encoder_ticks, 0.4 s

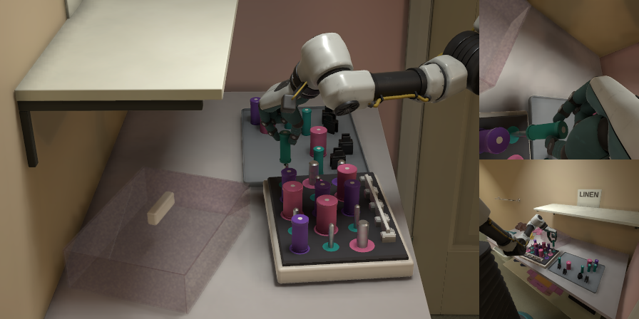R joints 26 7 73 -34 -93 55, 482 -399 149, -25 -11 -96, 39 -92 0, 7, tips 15 32 123, 16 63 125, 6 45 63, -10 42 56, -22 42 51. Torso joints 435. Base. Camera 1256 706 826, -46 -75 -47, -85 53 -3
2343,2129,2878,1665,986,2672,7,15,32,123,16,63,125,6,45,63,-10,42,56,-22,42,51,435,0,0,2048

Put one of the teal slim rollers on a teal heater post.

2342,2121,2857,1643,999,2680,0,16,43,120,17,52,121,6,45,63,-11,42,57,-21,41,52,435,0,0,2048
